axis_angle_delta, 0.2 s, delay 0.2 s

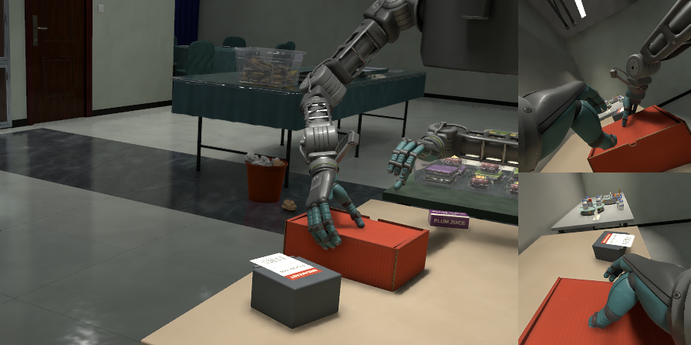R 615 -4 892, -13 62 -77, 99 2 -16, 82, tips 16 -1 124, 21 96 125, 4 96 126, -13 96 122. L 420 -6 978, 70 -4 -71, -71 -16 -69, 54, tips 15 -12 124, 21 -81 125, 4 -82 125, -12 -82 121. Base. Camera 1759 680 1312, -76 -61 -23, -64 77 6

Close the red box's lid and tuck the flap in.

right position: 0.4 -1.4 2.9; rotation: -0.51 -0.86 -0.02 0.8; gripper: 7.3; thumb: -0.9 0.9 0.0; index: 0.0 0.0 0.0; middle: 0.0 0.0 0.0; ring: 0.0 0.0 0.0
left position: 0.0 0.0 0.0; gripper: 5.4; thumb: 0.0 0.0 0.0; index: 0.0 0.0 0.0; middle: 0.0 0.0 0.0; ring: 0.0 -0.1 0.0
base: 0.0 0.0 0.0
